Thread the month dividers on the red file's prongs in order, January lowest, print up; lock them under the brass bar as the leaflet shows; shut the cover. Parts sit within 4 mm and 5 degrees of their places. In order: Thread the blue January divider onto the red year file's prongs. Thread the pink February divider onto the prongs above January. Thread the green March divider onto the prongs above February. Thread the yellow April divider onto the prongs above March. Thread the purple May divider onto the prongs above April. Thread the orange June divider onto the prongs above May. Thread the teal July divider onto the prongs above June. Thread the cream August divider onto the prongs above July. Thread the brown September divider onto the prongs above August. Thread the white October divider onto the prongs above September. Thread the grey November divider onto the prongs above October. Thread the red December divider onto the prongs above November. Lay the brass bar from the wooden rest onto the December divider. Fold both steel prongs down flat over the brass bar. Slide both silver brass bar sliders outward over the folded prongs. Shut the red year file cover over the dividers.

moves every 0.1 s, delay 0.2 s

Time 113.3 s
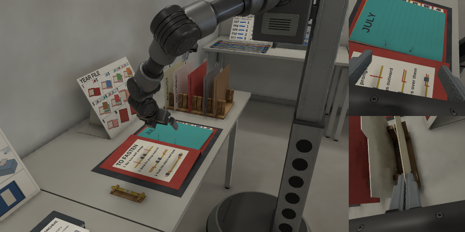C526 R511625690476574437408504539001e576533701 L487641518528571565592500461110e498537448

R484455467493501504500
R480460458489501505500e507488506
R477465453487502505500
R474469451487503504500
R473475450487505503500
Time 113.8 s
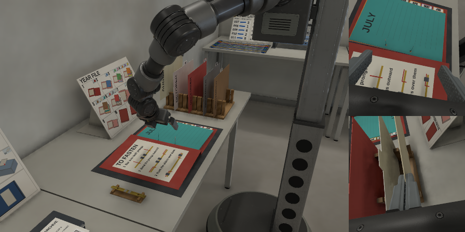C526 R506610679473568432408503540000e580526705 L487640518528571565592500461110e498537449

R472478448486506502500
R472483447486509501500
R472488446486511501500
R475494446486514499500e499530491
R479499448486516498500e500531490
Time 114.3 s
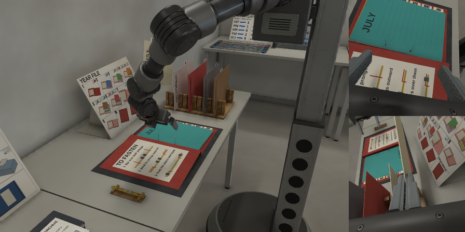C526 R495599656465552422411508545000e579531703 L487641518528571565592500461110e498537449

R488502449486516496500
R498505450487516495500
R510505451487515493500
R519505451487515492500
R527505453486514491500
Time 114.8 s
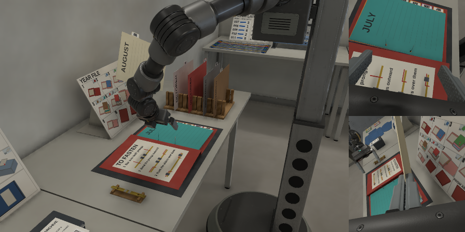C526 R485597628446536424427526564000e580546699 L487641518528571565592500461110e498537449

R531505453486513490500e517530491
R534506453486513490500e516530489
R534505454487513491500
R534507454487513491500
R532506454487513491500
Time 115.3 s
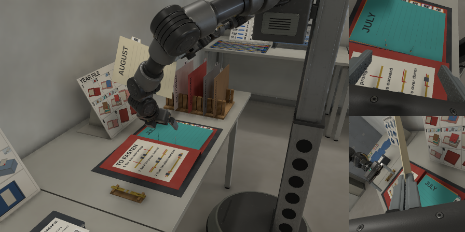C526 R496599607434530431448549570000e588561695 L487640518528571565592500461110e498537449

R532508453486512490500
R529510453486513491500e518546459
R527514453486513492500
R526519454486513492500
R525527461485512493500
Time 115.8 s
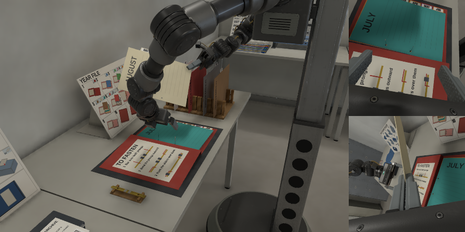C526 R514603583424528442477573565000e596582680 L487640518528571565592500461110e498537449

R525536467484512494500
R523545479485511496500
R521551488486510496500e532516468
R519555498487509497500e526510476
R518556502487508497500e523508477
